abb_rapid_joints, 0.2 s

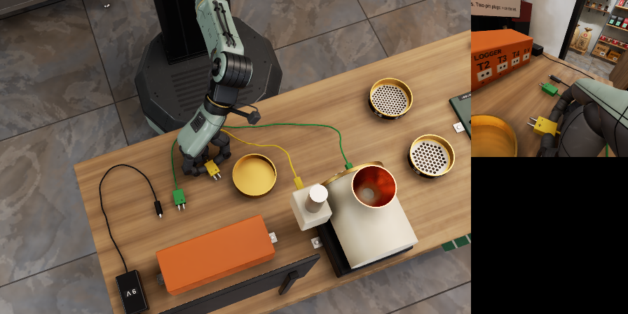R joints 3 4 106 -31 -82 78, 603 -122 1, 34 7 -94, 22 -98 0, 8, tips 23 36 128, 24 75 130, 8 52 86, -13 48 76. Torso joints 665. Base. Camera 1010 -159 1187, -33 8 -94, 30 95 -2
MoveAbsJ [3.3,4.3,105.9,-30.7,-81.7,77.5], vmax, fine, tool0;
g_MoveTo 8.3;
Set_thumb [22.8,35.8,127.8];
Set_index [24.2,74.9,130.2];
Set_middle [8.2,51.6,85.7];
Set_ring [-13.4,48.3,75.9];
Set_torso [665.3];
Set_base [0.0,0.0,0.0];

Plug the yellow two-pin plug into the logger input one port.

MoveAbsJ [2.1,8.2,105.7,-31.9,-86.6,78.4], vmax, fine, tool0;
g_MoveTo 0.0;
Set_thumb [22.8,38.7,126.8];
Set_index [25.2,68.9,128.2];
Set_middle [8.2,51.7,81.5];
Set_ring [-13.4,48.6,73.7];
